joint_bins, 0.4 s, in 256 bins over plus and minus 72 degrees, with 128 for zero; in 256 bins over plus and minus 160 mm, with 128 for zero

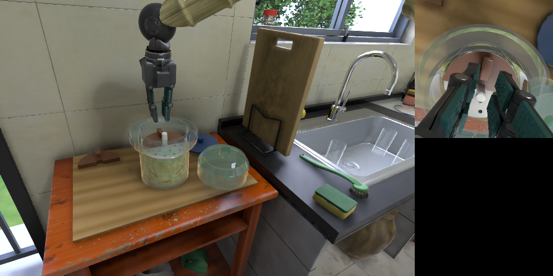R joints 144 30 28 103 -49 -60 -120, 748 -248 193, 5 -2 -100, -40 -92 0, 21. Torso joints 536. Camera 253 117 463, 56 -66 -50, -74 -67 7

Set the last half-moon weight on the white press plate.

129 113 123 118 145 131 178 55 128
